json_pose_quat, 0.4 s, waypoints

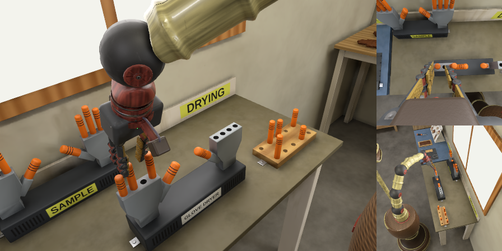R 566 459 281, 41 -4 -91, -7 -100 1, 32. Base. Camera 162 642 651, 62 -53 -57, -69 -72 -8
{"arm": {"position": [0.566, 0.459, 0.281], "rotation": [0.013, 0.977, -0.034, 0.208], "gripper": 0.032}, "base": [0.000, 0.000, 0.000]}

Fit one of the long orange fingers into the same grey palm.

{"arm": {"position": [0.522, 0.313, 0.268], "rotation": [0.016, 0.976, -0.065, 0.206]}}
